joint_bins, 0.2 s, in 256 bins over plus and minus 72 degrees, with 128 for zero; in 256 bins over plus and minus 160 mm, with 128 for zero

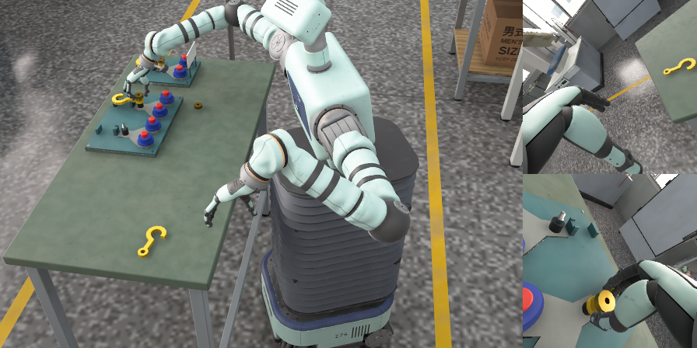R joints 50 86 -46 91 93 -54 33, 571 -445 868, -2 -1 -100, 100 7 -2, 32, tips 12 17 104, 18 61 105, 3 62 105. L joints -10 89 57 119 125 -107 61, 392 427 1088, 0 0 -100, -100 0 0, 81, tips 13 10 103, 18 -89 104, 3 -89 105. Torso joints 185. Base. Camera 508 1342 2022, -15 -73 -66, -98 22 -2

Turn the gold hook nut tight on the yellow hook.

126 120 138 109 170 114 58 99 128 129 128 128 128 128 129 127 128 128 128 128 128 128 128 128 255 128 128 128 128 128 128 128 128 128 128 128 128 128
